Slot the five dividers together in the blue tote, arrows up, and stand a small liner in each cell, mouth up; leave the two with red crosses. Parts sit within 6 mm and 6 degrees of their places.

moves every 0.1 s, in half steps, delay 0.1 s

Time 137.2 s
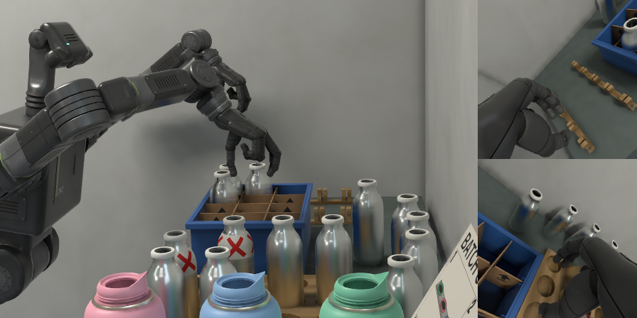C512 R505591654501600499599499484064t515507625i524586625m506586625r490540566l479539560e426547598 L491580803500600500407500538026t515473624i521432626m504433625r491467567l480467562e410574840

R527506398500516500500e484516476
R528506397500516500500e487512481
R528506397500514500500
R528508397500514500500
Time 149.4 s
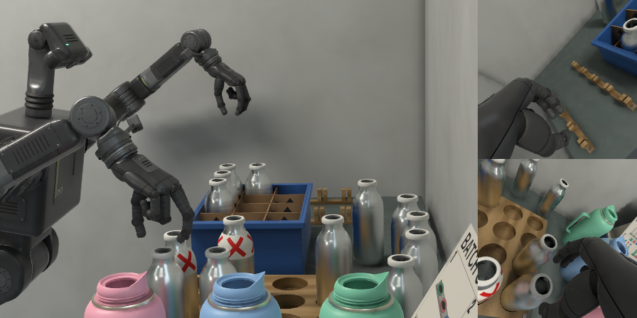C512 R465596568500600501593500462064t515507624i523586626m506587626r490540566l478539559e371579568 L491580803500600500407500538026t515473624i521432626m504433625r491467567l480467562e410575840

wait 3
R499498502
hold
hold
R499498502
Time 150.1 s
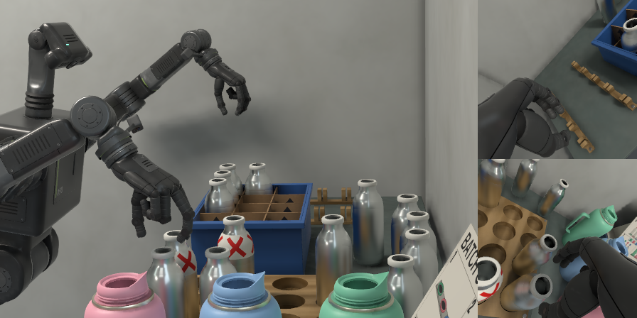C512 R465595568500600500593500462064t515507624i523586626m506587626r490540566l478539559e371579568 L491580803500600500407500538026t515473624i521432626m504433625r491467567l480467562e410575840

hold
R499502502t500503500i500499500m500497500
R499522502t500505500i500497500m500495500
R499542502t500505500m500495500
R499552502t500505500i500497500m500495500
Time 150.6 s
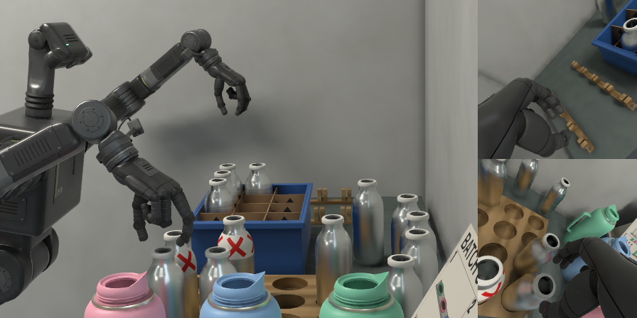C512 R465599569500600500593500462058t515510624i523585626m506583626r490540566l478539559e371580568 L491580803500600500407500538026t515473624i521432626m504433625r491467567l480467562e410575840

R498546499t500504500i500496500m500495500
R498528499t500504500m500495500
Rt500504500i500496500m500494500
Rt500504500i500495500m500494500
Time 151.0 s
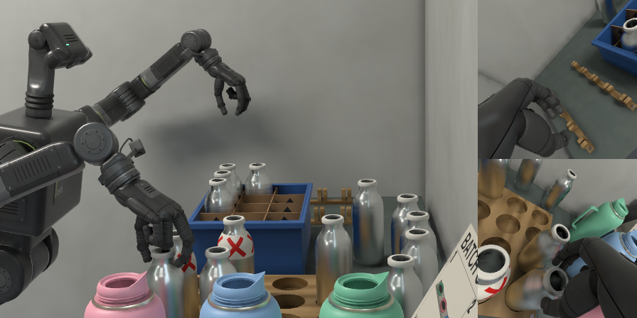C512 R465607569500600500593500462049t515515624i523581626m506578626r490540566l478539559e368583569 L491580803500600500407500538026t515473624i521432626m504433625r491467567l480467562e410575840

Rt500504500i500495500m500494500
Rt499504500i500494500m500494500
Rt499504500i500494500m500494500
Rt500504500i500493500m500494500
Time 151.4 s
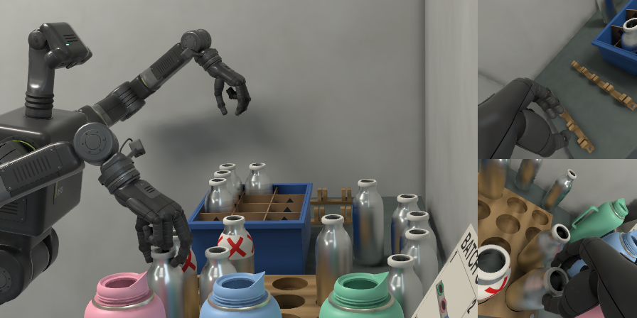C512 R465607569500600500593500462037t515520624i523574626m506570626r490540566l478539559e368583569 L491580803500600500407500538026t515473624i521432626m504433625r491467567l480467562e410575840

Rt500499500i500493500m500499500
Ri500493500
R500500500i500493500m500500499
Rt500505499i500498499m500497499
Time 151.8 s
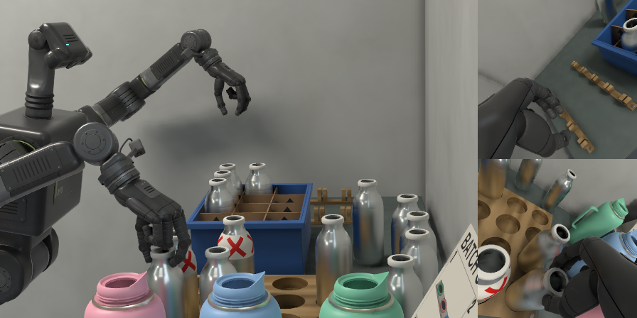C512 R465607569500600500593500462034t515518625i524567626m506568626r490540566l478539559e368583569 L491580803500600500407500538026t515473624i521432626m504433625r491467567l480467562e410575840

Rt501511498i500497498m500495498r500501498l501500499
Rt501516497i499496498m500493498r500500497l501500497
Ri499494498
R499480502t501511499i499495499m500495499r500500497
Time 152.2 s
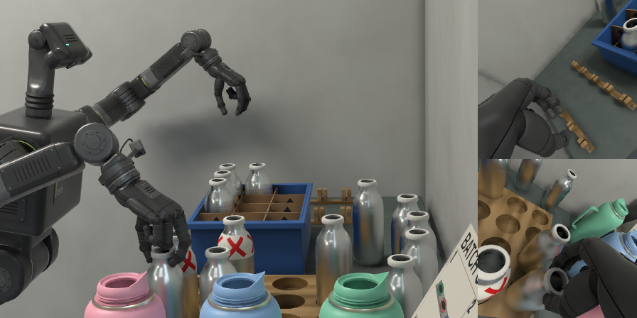C512 R465607569500600500593500462031t515521624i524566625m506567625r490540564l479539557e368583569 L491580803500600500407500538026t515473624i521432626m504433625r491467567l480467562e410575840

R499450502m500494498r500500497l501500498
R500420500i499494499l501501498
R499398502t501511498r500500497l500501498
R499390502t501512497i499493498m499493497l500500498e531452505
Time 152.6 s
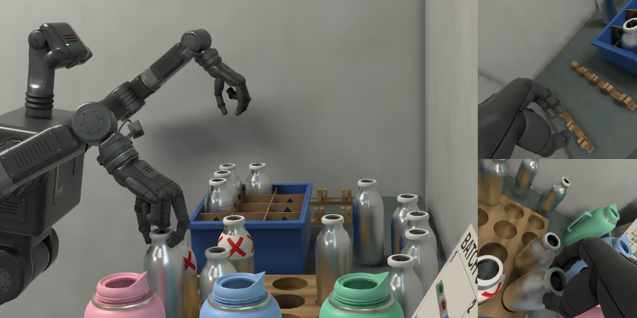C512 R465595569500600500593500462031t515521625i524566626m507567625r490540561l479540555e371580568 L491580803500600500407500538026t515473624i521432626m504433625r491467567l480467562e410575840

R499388502t501514497i499492498m499492497r500501497l500500498
R497388501l500501498
R497392501t501515497r500501498
R500392509l500501499
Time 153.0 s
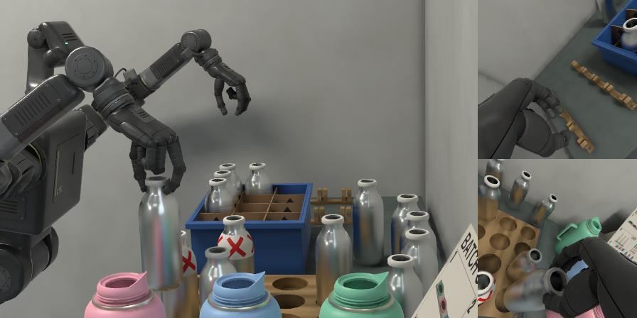C512 R465575569500600500593500462030t515521624i524566626m506566625r490541558l479540552e378570569 L491580803500600500407500538026t515473624i521432626m504433625r491467567l480467562e410574840

R503398523r499501499l500501499
R507418549498496499500
R511450579498490499500
R516476599500488500500r500501499e520468515
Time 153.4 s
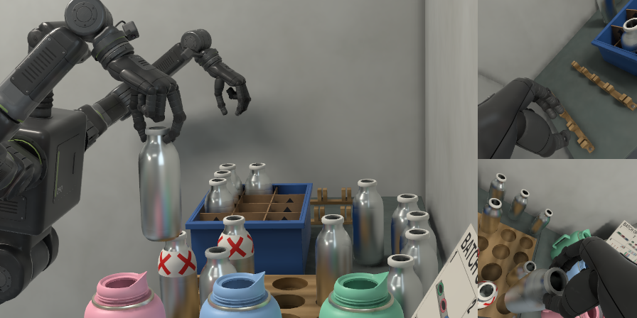C512 R466554576500600500593499464030t515521624i524566626m506566625r490542557l478542551e386558573 L491580803500600500407500538026t515473624i521432626m504433625r491467567l480467562e410574840

R517492606500488500500e520470515
R515496605500490500500e521474516
R515498605502488501500e528476517
R517498606502488501500e531472520
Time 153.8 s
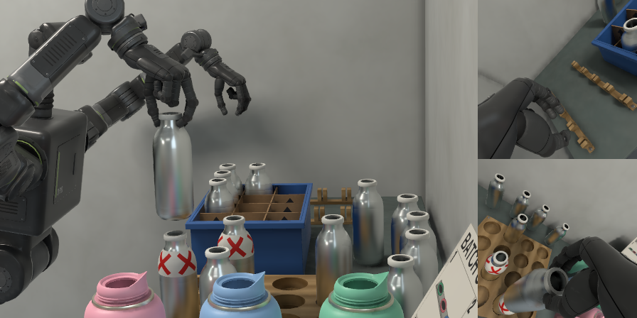C512 R470552598500600499596500472030t515521624i524566626m506566625r490542556l478542551e390552576 L491580803500600500407500538026t515473624i521432626m504433625r491467567l480467562e410574840

R516496603500488500500e532470523
R514498607500488500500e534466528
R515496605503488499500
R517498606502490501500
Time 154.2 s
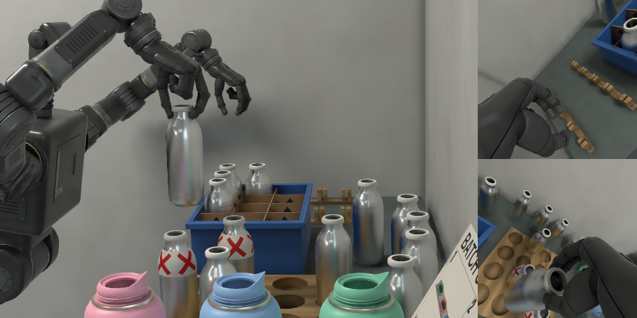C512 R473552618500600499598500480030t515521624i524566626m506566625r490542556l478542551e397546581 L491580803500600500407500538026t515473624i521432626m504433625r491467567l480467562e410574840

R517498606500490500500
R515498605500488500500
R514496602501488498500e538466547
R516498603503488499500e538466552
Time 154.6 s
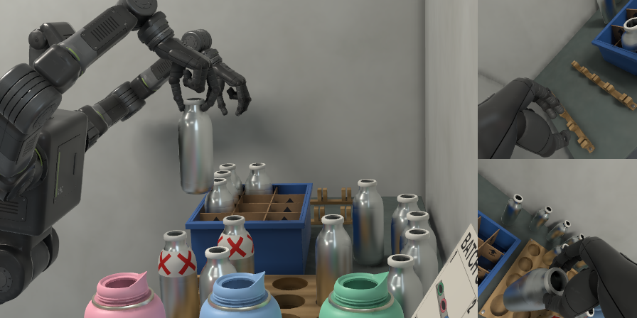C512 R478552644500600499599500489030t515521624i524566626m506566625r490542556l478542551e407539590 L491580803500600500407500538026t515473624i521432626m504433625r491467567l480467562e410574840

R513502604501488498500
R513518600500488500500
R512536591502490501500
R511550570502492501500
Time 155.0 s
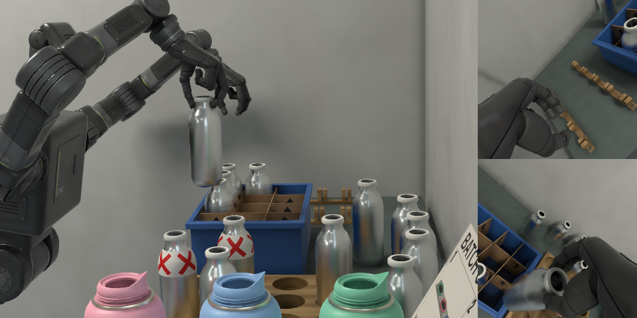C512 R481554663500600499600500497030t515521624i524566626m506566625r490542556l478542551e416533601 L491580803500600500407500538026t515473624i521432626m504433625r491467567l480467562e410574840

R505558544
R501546518501498498500e510506502
R498520504
R496502498
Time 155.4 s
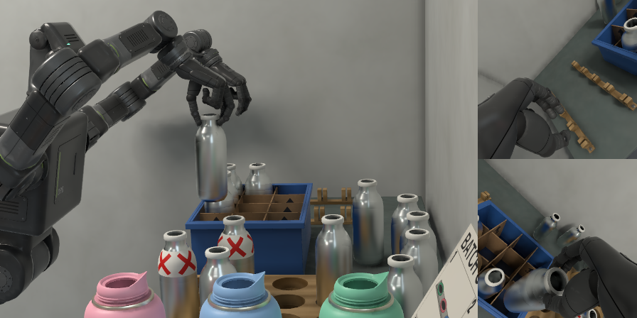C512 R483566674500600499600500500030t515521624i524566626m506566625r490542556l478542551e422534605 L491580803500600500407500538026t515473624i521432626m504433625r491467567l480467562e410574840

hold
hold
hold
R497496497
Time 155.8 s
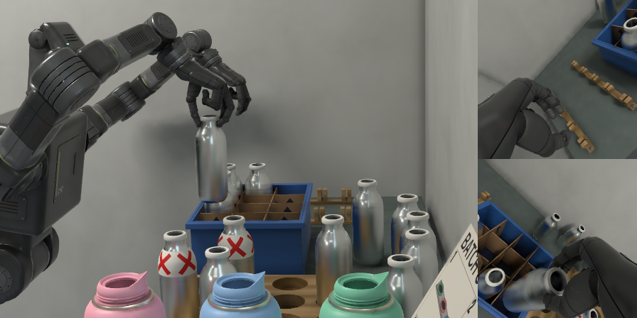C512 R483566675500600500600500501030t515521624i524566626m506566625r490542556l478542551e421534605 L491580803500600500407500538026t515473624i521432626m504433625r491467567l480467562e410574840

R496496494
hold
hold
hold
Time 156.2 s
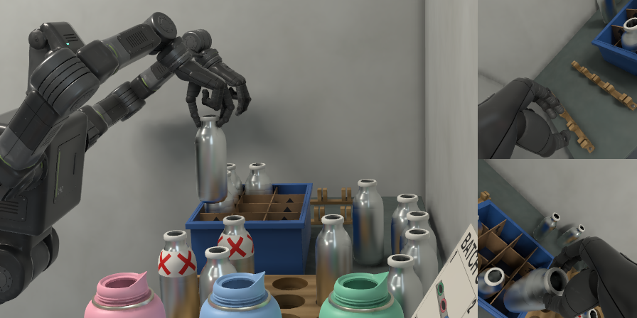C512 R483566674500600500600500501030t515521624i524566626m506566625r490542556l478542551e421534605 L491580803500600500407500538026t515473624i521432626m504433625r491467567l480467562e410574840

R491516496499500497500
R487536494500500496500
R489548495500500496500
R493548495t502514497
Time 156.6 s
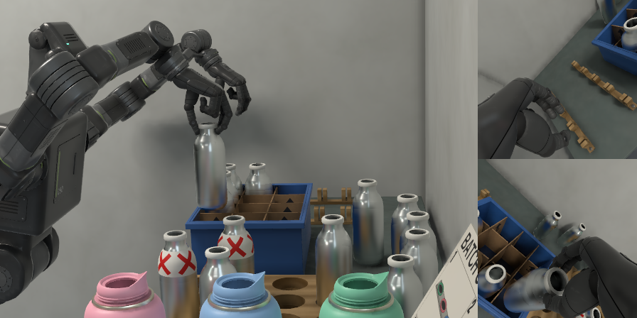C512 R482571674502600499600498501030t515521624i524566626m506566625r490542556l478542551e421535603 L491580803500600499407500538026t515473624i521432626m504433625r491467567l480467562e410574840

R496556498
R498568499
R499582497e513526490
R497592497e515528491
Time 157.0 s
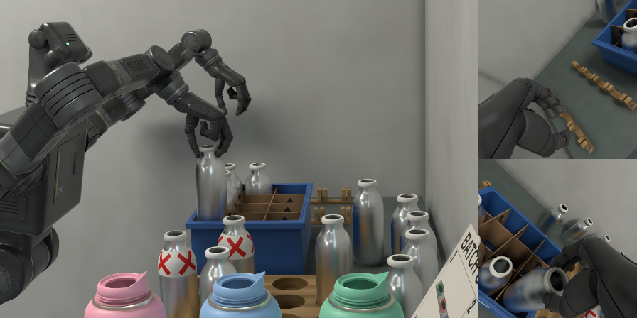C512 R481585674503600499600497501030t515521624i524566626m506566625r490542556l478542551e423540601 L491580803500600500407500538026t515473624i521432626m504433625r491467567l480467562e410574840

R496586498e519530495
R498570499e517524496
R498550499
R496534498
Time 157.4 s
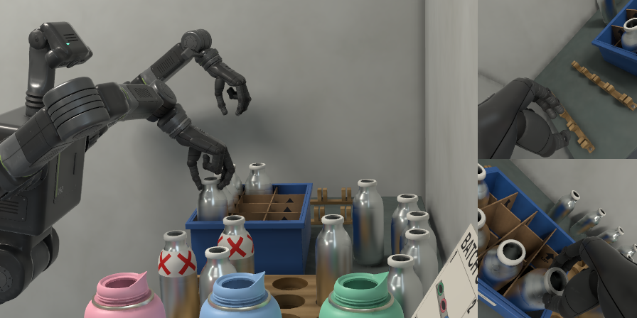C512 R481603673503600499600497501030t516521624i524566626m506566625r490542556l478542551e426546599 L491580803500600500407500538026t515473624i521432626m504433625r491467567l480467562e410574840

R496514498
hold
hold
Rt498492500i500504500m500503500
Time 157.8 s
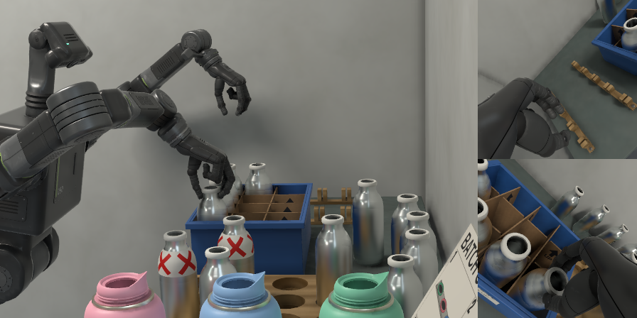C512 R481606673503600499600497501030t516521624i524566626m506566625r490542556l478542551e428548599 L491580803500600500407500538026t515473624i521432626m504433625r491467567l480467562e410574840

Rt497487500i500505500m501503499
R499498497i499505500
Rt498489499i500506500m501503499r500501499
Rt500498500i501506501m500505501
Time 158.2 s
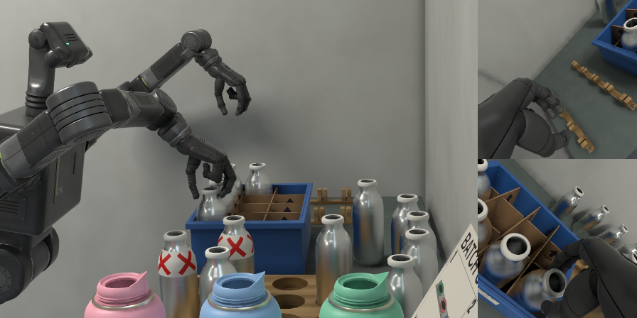C512 R481606673503600499600497501045t513510624i523571626m507569624r490542556l478542551e428548599 L491580803500600499407500538026t515473624i521432626m504433625r491467567l480467562e410574840

Rt500502500i501506501m500505501
Ri500505500m499505501
Rt500502500i498504499m498505500
Ri498503499m498505500
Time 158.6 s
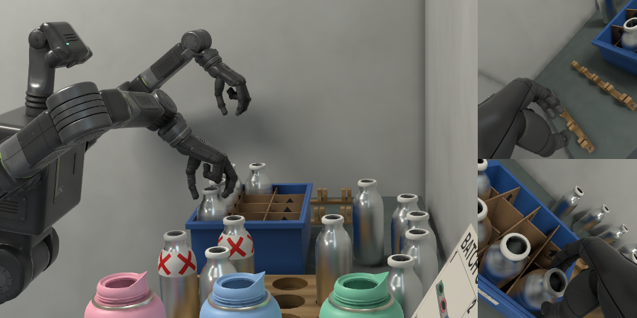C512 R481606673503600499600497501051t513510624i524577627m507574625r490543556l478542551e428548599 L491580803500600500407500538026t515473624i521432626m504433625r491467567l480467562e410574840

Ri498505499m498505500
Ri499505500m499505500
Rm500505500
R498492499t502499500i502502500m502504500r500498508l501498506
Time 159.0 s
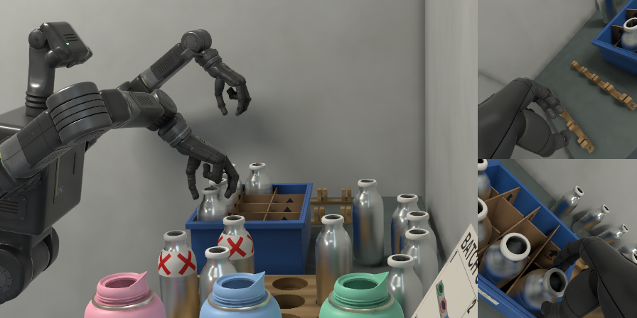C512 R481606673503600499600497501057t513510624i522583625m504581625r490543556l478542551e428548599 L491580803500600500407500538026t515473624i521432626m504433625r491467567l480467562e410574840

R498466499t502497500i502502500m502504500
R499438493r500498506
R498434464500506500500r500500502
R500446430500512500500r500500502l500500502
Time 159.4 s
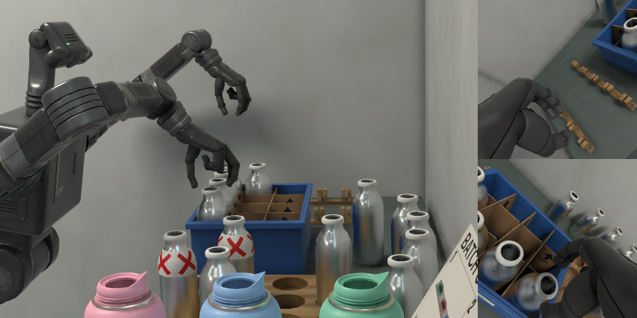C512 R481598672503600499600497500063t515508624i524586626m506586625r490541563l479540557e426546599 L491580803500600499407500538026t515473624i521432626m504433625r491467567l480467562e410574840

R503466405502516501500
R506482393502518501500r500500502e445518447
R506492391500518500500l500500501
R506492391500518500500r500499501
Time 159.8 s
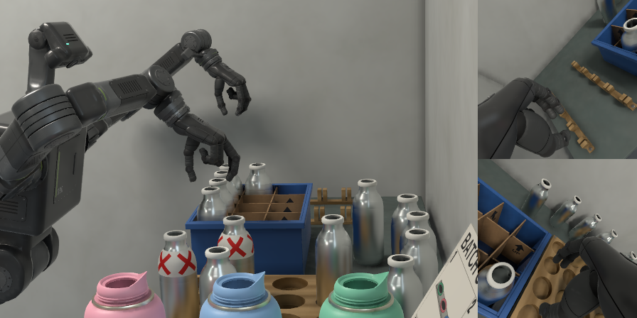C512 R483592652502600500599498488063t515507624i524586626m506586625r490541565l479540559e416547589 L491580803500600500407500538026t515473624i521432626m504433625r491467567l480467562e410574840

R504492392499520502500
R505494391499520502500
R505494391500518500500e456524472
R505496391500518500500e457522474
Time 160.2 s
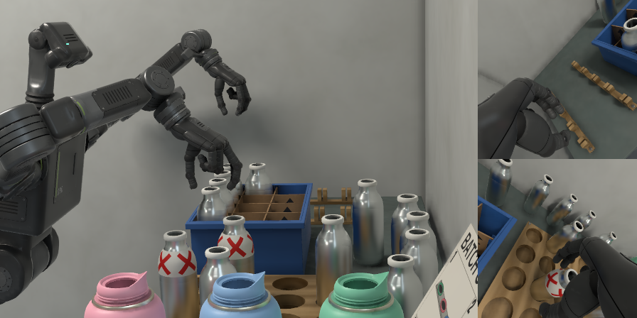C512 R484591630501600500597499474063t515507624i524586626m506586625r490540566l479540559e405554580 L491580803500600499407500538026t515473624i521432626m504433625r491467567l480467562e410574840

R506498393498520499500e464524478
R505502391498520499500e469524482
R504508392499518502500
R506508393500518500500
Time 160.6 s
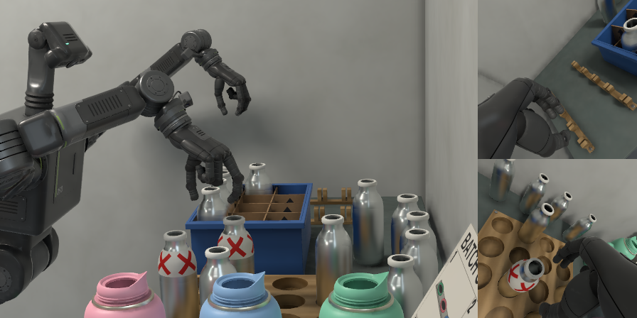C512 R486591606501600500592499461063t515507624i524586626m506586625r490540566l479540559e397559575 L491580803500600500407500538026t515473624i521432626m504433625r491467567l480467562e410574840

R506508393500520500500
R506506391500520500500
R506506393500518500500
R504508397498518499500e491508496
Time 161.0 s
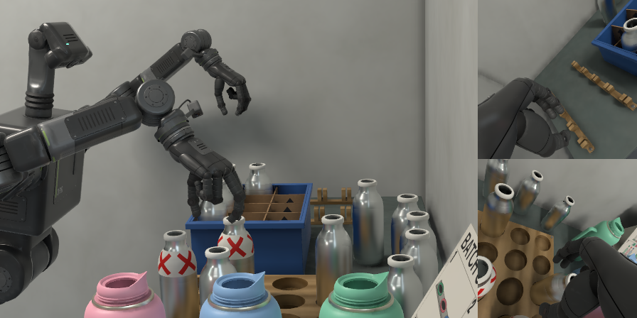C512 R487593586500600500587500450063t515507624i524586626m506586625r490540566l479540559e393564573 L491580803500600500407500538026t515473624i521432626m504433625r491467567l480467562e410574840

R503508409498516499500e496502498
R502506426500514500500
R501504459
hold
